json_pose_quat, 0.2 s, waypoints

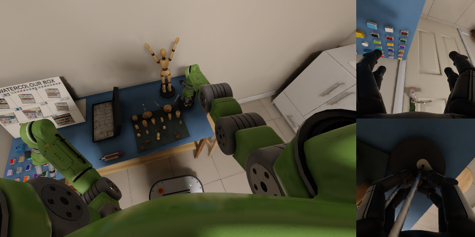R 635 -180 782, -2 4 -100, 55 -83 -5, 6, tips 19 -14 145, 18 8 143, -18 11 144, -18 -8 144. L 316 549 931, -20 52 -83, -94 -35 1, 124, tips 18 70 146, 18 -70 146, -18 -70 147, -18 70 147. Base. Head -10 62. Camera 98 -12 1594, 46 -8 -89, -18 -98 0
{"right": {"position": [0.635, -0.180, 0.782], "rotation": [0.024, -0.957, -0.289, 0.003], "gripper": 0.006, "thumb": [0.019, -0.014, 0.145], "index": [0.018, 0.008, 0.143], "middle": [-0.018, 0.011, 0.144], "ring": [-0.018, -0.008, 0.144]}, "left": {"position": [0.316, 0.549, 0.931], "rotation": [0.165, -0.785, 0.546, 0.243], "gripper": 0.124, "thumb": [0.018, 0.070, 0.146], "index": [0.018, -0.070, 0.146], "middle": [-0.018, -0.070, 0.147], "ring": [-0.018, 0.070, 0.147]}, "base": [0.000, 0.000, 0.000], "head": [-0.182, 1.086]}

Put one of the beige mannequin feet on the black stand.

{"right": {"position": [0.636, -0.181, 0.789], "rotation": [0.014, -0.961, -0.277, 0.003], "gripper": 0.013, "thumb": [0.019, -0.016, 0.146], "index": [0.018, 0.015, 0.145], "middle": [-0.018, 0.014, 0.145], "ring": [-0.018, -0.014, 0.146]}, "left": {"position": [0.315, 0.549, 0.930], "rotation": [0.164, -0.785, 0.546, 0.243], "index": [0.018, -0.071, 0.146]}}
